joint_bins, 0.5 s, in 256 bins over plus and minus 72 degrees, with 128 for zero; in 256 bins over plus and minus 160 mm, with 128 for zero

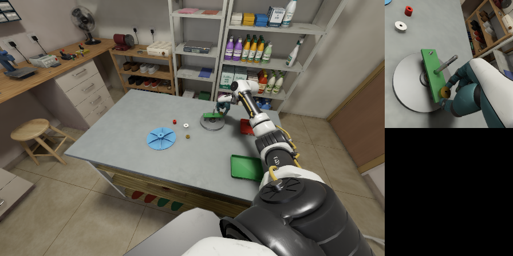R joints 32 50 69 63 -74 -33, 514 -558 920, -1 0 -100, 96 28 -1, 10, tips 14 30 125, 15 65 126, 6 44 74, -10 40 66, -22 39 59. Torso joints 358. Base. Head -33 45. Camera 74 -51 1460, 57 -38 -73, -54 -84 1

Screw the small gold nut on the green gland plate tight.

116 116 151 62 125 228 0 130 142 124 130 118 124 128 128 125 128 128 125 129 129 125 128 128 128 128 128 128
